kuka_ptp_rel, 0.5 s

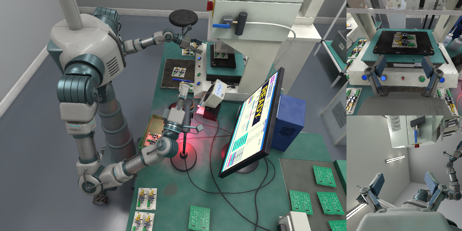R joints -2 30 6 127 -44 48 30, 378 -165 1204, 29 84 46, -4 49 -87, 96. L joints -11 32 20 113 -134 39 -12, 502 450 969, 94 -5 -35, -7 -100 -3, 86. Torso joints 428. Base. Camera 344 -740 1759, -1 63 -78, 100 1 0

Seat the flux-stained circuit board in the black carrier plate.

R: PTP_REL {A1 -0.06, A2 0.00, A3 0.05, A4 0.08, A5 0.01, A6 -0.01, A7 0.00}
L: PTP_REL {A1 -0.48, A2 -0.09, A3 0.35, A4 0.53, A5 0.06, A6 0.11, A7 0.05}
